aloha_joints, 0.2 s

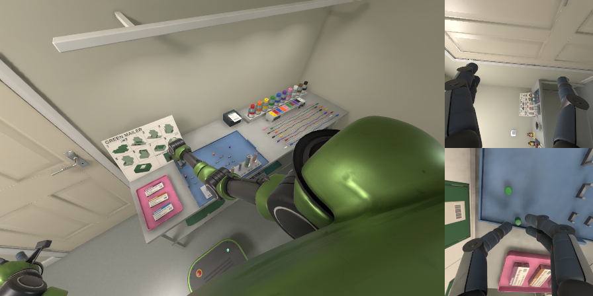R joints -11 33 52 7 -50 168, 696 -93 51, -7 -2 -100, -93 -35 7, 21, tips 0 -20 145, 12 18 146, -12 19 147. L joints 35 -12 143 1 -80 0, 467 483 388, 83 56 0, 0 0 -100, 126, tips 0 75 145, 12 -74 147, -12 -74 147. Torso joints 750. Base. Head -33 52. Camera 97 -41 899, 52 -34 -78, -55 -84 0
[0.603, -0.217, 2.491, 0.009, -1.400, -0.006, 1.00, 0.000, 0.075, 0.145, 0.012, -0.074, 0.147, -0.012, -0.074, 0.147, -0.190, 0.573, 0.913, 0.129, -0.868, 2.924, 0.17, 0.000, -0.020, 0.145, 0.012, 0.018, 0.146, -0.012, 0.019, 0.147, 0.750, 0.000, 0.000, 0.000, -0.579, 0.901]

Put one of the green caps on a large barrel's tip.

[0.603, -0.217, 2.490, 0.008, -1.399, -0.006, 1.00, 0.000, 0.075, 0.145, 0.012, -0.074, 0.147, -0.012, -0.074, 0.147, -0.189, 0.591, 0.851, 0.135, -0.825, 2.915, 0.17, 0.000, -0.020, 0.145, 0.012, 0.018, 0.146, -0.012, 0.018, 0.147, 0.750, 0.000, 0.000, 0.000, -0.579, 0.901]
